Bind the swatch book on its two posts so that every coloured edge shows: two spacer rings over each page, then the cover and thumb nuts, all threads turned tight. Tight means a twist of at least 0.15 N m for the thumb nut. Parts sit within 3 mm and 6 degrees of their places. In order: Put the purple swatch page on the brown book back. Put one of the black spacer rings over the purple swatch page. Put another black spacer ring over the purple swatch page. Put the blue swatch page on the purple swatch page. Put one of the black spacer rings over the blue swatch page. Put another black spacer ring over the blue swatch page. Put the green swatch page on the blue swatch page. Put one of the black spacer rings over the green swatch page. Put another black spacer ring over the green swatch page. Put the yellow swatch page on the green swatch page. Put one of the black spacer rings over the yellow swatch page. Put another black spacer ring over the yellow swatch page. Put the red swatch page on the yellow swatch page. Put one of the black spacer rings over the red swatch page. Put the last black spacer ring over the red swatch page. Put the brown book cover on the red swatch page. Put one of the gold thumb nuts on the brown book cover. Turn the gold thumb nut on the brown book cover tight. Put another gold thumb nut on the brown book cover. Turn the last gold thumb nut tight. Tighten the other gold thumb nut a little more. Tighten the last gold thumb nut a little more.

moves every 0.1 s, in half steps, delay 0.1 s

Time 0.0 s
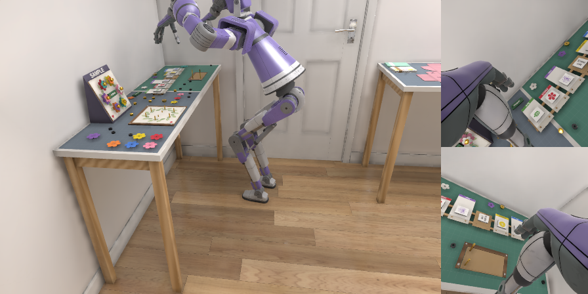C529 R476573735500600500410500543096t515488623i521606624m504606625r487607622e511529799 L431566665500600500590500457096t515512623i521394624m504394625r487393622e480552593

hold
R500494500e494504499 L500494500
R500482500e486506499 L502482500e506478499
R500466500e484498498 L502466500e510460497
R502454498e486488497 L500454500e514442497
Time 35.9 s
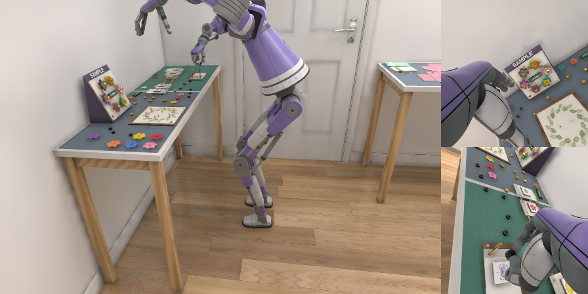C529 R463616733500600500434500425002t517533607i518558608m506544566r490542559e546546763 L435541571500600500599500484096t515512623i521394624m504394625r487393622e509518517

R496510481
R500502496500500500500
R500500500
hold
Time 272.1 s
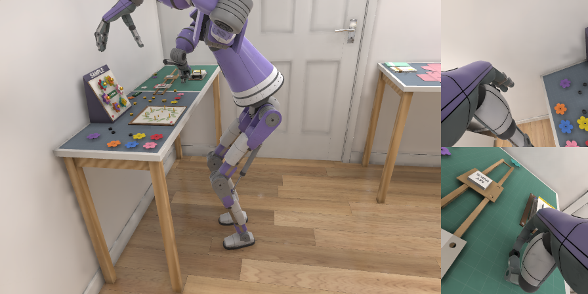C529 R441632702501600505517495598003t518533606i519559608m506545564r490542557e476543719 L421541502500600500599500513096t515512623i521394624m504394625r487393622e508518472

R513408513500530500500
R529408529500534500500e574464500
R549434547500536500500
R566472563500536500500
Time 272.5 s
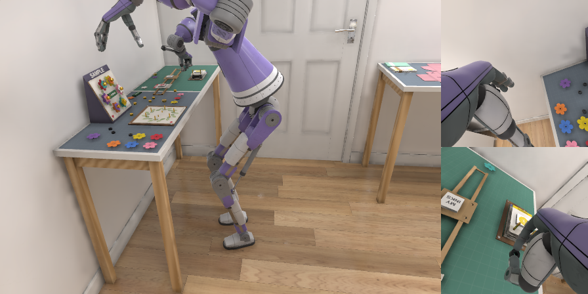C529 R444616705501600505535495594003t518533606i519559608m506545564r490542557e487536719 L421541502500600500599500513096t515512623i521394624m504394625r487393622e508518472

R577496574500536498500
R577508574500536498500
R568516565500530500500e554480483
R549524547500518500500
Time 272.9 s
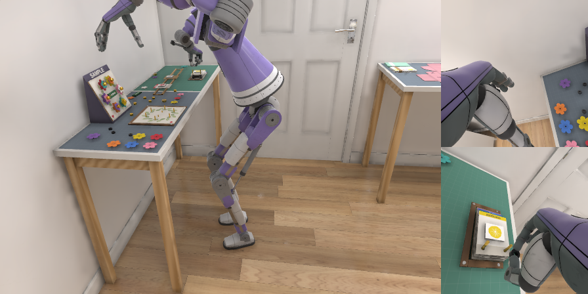C529 R461614721503600504561495579003t518533606i519559608m506545564r490542557e503528716 L421541502500600500599500513096t515512623i521394624m504394625r487393622e508518472

R526524525502508500500
R511514509
R502504502
hold
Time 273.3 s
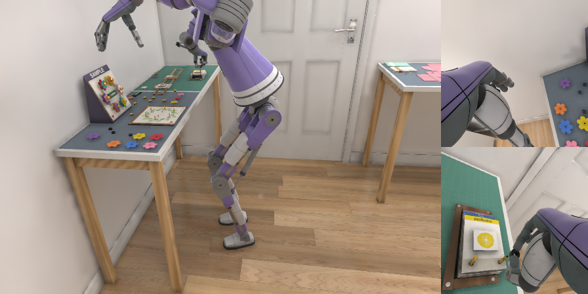C529 R466618726503600504565495576003t518533606i519559608m506545564r490542557e507527715 L421541502500600500599500513096t515512623i521394624m504394625r487393622e508518472

hold
R498502500496500502500
R496506502491500505500
R494508503489500509500
R494508503489500511500
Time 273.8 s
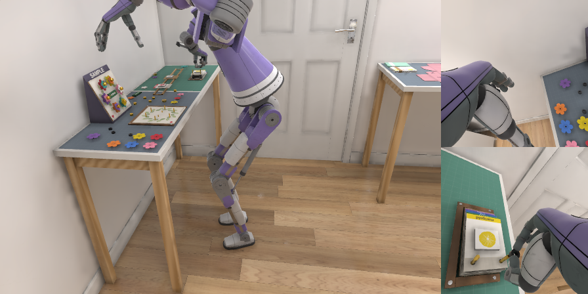C529 R465618726500600500565499576003t518533606i519559608m506545564r490542557e508527715 L421541502500600500599500513096t515512623i521394624m504394625r487393622e508518472

R496508504489500511500
R498506504493500507500
R502506502
hold
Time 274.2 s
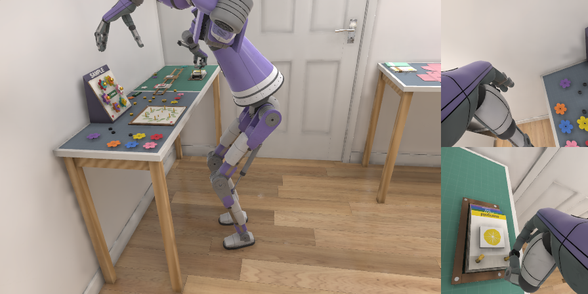C529 R464620727494600494565508576003t518533606i519559608m506545564r490542557e511527714 L421541502500600500599500513096t515512623i521394624m504394625r487393622e508518472

R502504500
R502504500
R504506500
R502506500
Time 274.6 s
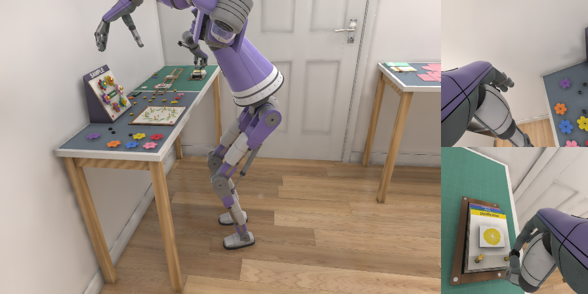C529 R465621727494600494565508576003t518533606i519559608m506545564r490542557e511527714 L421541502500600500599500513096t515512623i521394624m504394625r487393622e508518472

R500508500
R498508500
R498510500
R500512500
